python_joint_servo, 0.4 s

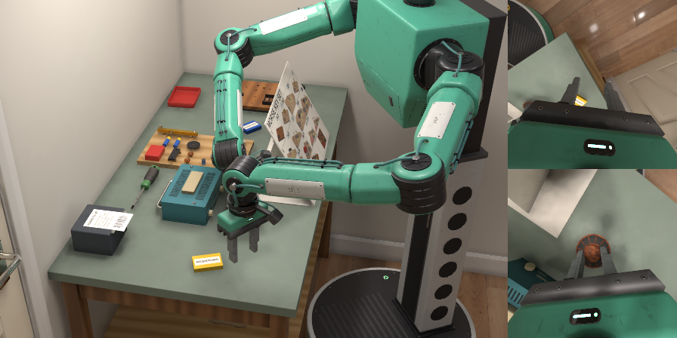R joints 74 14 -108 83 93 -78 54, 495 -22 49, -32 -9 -94, -27 96 0, 31. L joints 83 51 -95 92 85 -79 -26, 624 325 190, 0 1 -100, 93 38 0, 48. Torso joints 767. Base. Camera 983 1522 1245, -25 -79 -55, -95 31 0
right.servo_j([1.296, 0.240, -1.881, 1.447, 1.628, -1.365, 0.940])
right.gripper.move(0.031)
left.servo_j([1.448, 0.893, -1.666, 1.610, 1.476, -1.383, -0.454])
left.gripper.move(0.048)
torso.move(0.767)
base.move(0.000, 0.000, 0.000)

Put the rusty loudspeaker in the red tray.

right.servo_j([1.421, 0.292, -1.832, 1.523, 1.715, -1.472, 0.912])
right.gripper.move(0.021)
left.servo_j([1.449, 0.893, -1.666, 1.609, 1.476, -1.383, -0.454])
